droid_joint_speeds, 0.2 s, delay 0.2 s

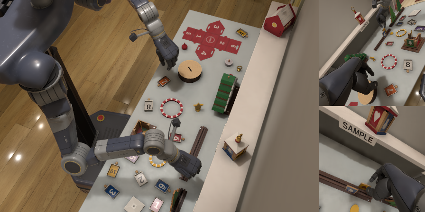R joints 54 29 -61 95 16 -69 32, 548 -247 75, 7 16 -98, 96 -28 2, 7, tips 15 31 124, 15 62 125, 6 44 75, -10 40 66, -22 39 59. L joints 75 60 -99 129 51 -66 17, 374 146 152, 0 0 -100, -80 60 0, 8, tips 15 -30 124, 16 -63 125, 7 -44 75, -10 -41 66, -22 -39 60. Torso joints 594. Base. Camera 566 -665 1208, -14 49 -86, 98 21 -4

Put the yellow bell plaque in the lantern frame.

[0.04, -0.02, -0.05, -0.05, 0.00, 0.08, 0.01, 0.92, 0.000, 0.000, 0.000, 0.000, 0.000, 0.000, 0.000, 0.000, 0.000, 0.000, 0.000, 0.000, 0.000, 0.000, 0.000, -0.01, 0.00, 0.01, 0.00, 0.01, 0.00, 0.00, 0.92, 0.000, 0.000, 0.000, 0.000, 0.000, 0.000, 0.000, 0.000, 0.000, 0.000, 0.000, 0.000, 0.000, 0.000, 0.000, -0.002, 0.000, 0.000, 0.00]
